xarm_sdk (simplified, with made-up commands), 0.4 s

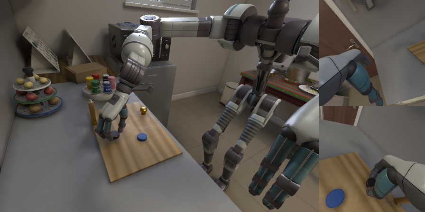R 841 -152 867, 0 0 -100, 96 27 0, 36, tips 22 31 153, 30 88 155, 6 87 155. L 722 318 1079, 0 0 -100, -100 0 0, 119, tips 22 14 152, 30 -130 154, 6 -130 154. Base. Camera 1030 312 1311, -56 -63 -53, -78 61 10
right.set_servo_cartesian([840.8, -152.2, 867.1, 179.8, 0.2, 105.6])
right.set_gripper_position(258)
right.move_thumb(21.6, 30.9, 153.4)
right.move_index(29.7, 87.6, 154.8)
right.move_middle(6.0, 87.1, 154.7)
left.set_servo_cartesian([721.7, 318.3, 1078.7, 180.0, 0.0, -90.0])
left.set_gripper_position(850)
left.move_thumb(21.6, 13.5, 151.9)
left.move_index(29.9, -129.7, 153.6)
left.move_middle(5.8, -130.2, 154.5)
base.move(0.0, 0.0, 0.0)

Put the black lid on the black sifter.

right.set_servo_cartesian([803.0, -227.7, 901.5, 180.2, 0.0, 109.1])
right.set_gripper_position(147)
right.move_thumb(21.6, 34.3, 152.8)
right.move_index(29.7, 85.2, 154.2)
right.move_middle(6.0, 85.8, 154.4)
left.set_servo_cartesian([721.3, 318.2, 1078.8, 180.0, 0.0, -90.0])
base.move(-0.2, 0.1, 0.0)
